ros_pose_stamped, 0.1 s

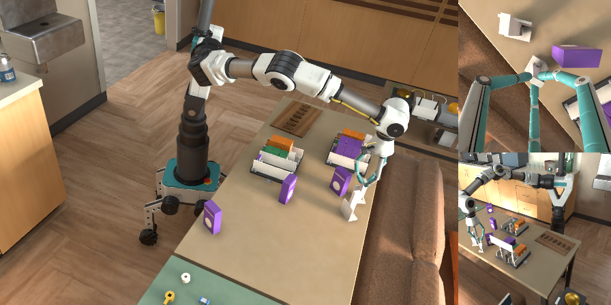R 686 -481 892, 0 0 -100, -8 100 0, 11, tips 0 -12 199, 11 6 199, -11 6 199. Base. Camera 211 -1506 1781, -1 78 -63, 99 8 8
pose: {position: {x: 0.6863, y: -0.4809, z: 0.8925}, orientation: {x: 0.038, y: -0.999, z: 0.002, w: 0.002}}
gripper: {position: 0.0114}
thumb: {thumb_x: 0.0000, thumb_y: -0.0115, thumb_z: 0.1991}
index: {index_x: 0.0109, index_y: 0.0060, index_z: 0.1994}
middle: {middle_x: -0.0107, middle_y: 0.0059, middle_z: 0.1993}
base: {forward: 0.0000, left: 0.0000, turn_left: 0.000}

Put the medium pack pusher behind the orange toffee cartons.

pose: {position: {x: 0.6867, y: -0.4810, z: 0.8946}, orientation: {x: 0.038, y: -0.999, z: 0.002, w: 0.002}}
gripper: {position: 0.0106}
thumb: {thumb_x: 0.0000, thumb_y: 0.0073, thumb_z: 0.1912}
index: {index_x: -0.0137, index_y: -0.0080, index_z: 0.1874}
middle: {middle_x: 0.0138, middle_y: -0.0082, middle_z: 0.1874}
base: {forward: 0.0000, left: -0.0002, turn_left: 0.000}
